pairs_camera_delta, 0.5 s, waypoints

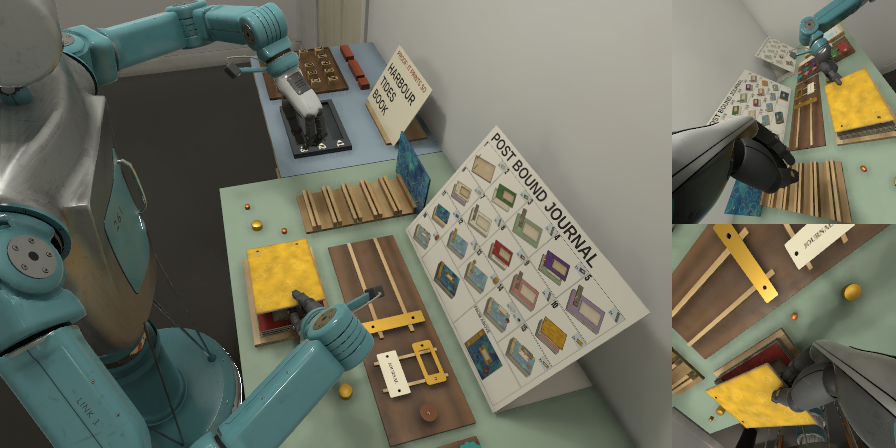R -68 134 815, -46 -51 73, 1 82 57, 0, tips 14 42 124, 21 53 126, 2 54 124. L -65 -169 922, 0 67 74, -75 -49 44, 6, tips 15 -36 125, 21 -57 125, 4 -57 125. Base. Camera 781, 1 -67 -74

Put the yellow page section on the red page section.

R: position x=+0 y=+4 z=+5 rotation rx=+0.1 ry=+0.0 rz=+0.0 thumb thumb_x=+6 thumb_y=+38 thumb_z=-21 index index_x=-3 index_y=-26 index_z=-14 middle middle_x=+3 middle_y=-13 middle_z=-7 | L: grip=+1 thumb thumb_x=+0 thumb_y=+0 thumb_z=+0 index index_x=+0 index_y=+0 index_z=+0 middle middle_x=+0 middle_y=-1 middle_z=+0 | base forward=+0 left=+0 turn_left=+0.0
